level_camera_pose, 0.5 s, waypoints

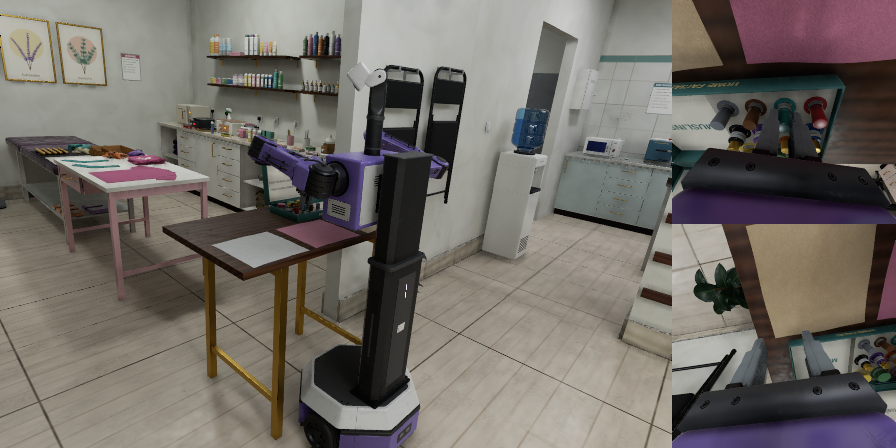R 190 396 1974, 0 100 0, -68 0 -73, 50. L -110 519 1843, -14 97 22, -85 -1 -53, 18. Base. Camera 579, 2 31 95, 100 -7 0
R547599743500600500432500427050 L472630711486597522415499447018 B500500500

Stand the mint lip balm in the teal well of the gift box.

L472631711486597522415499447013
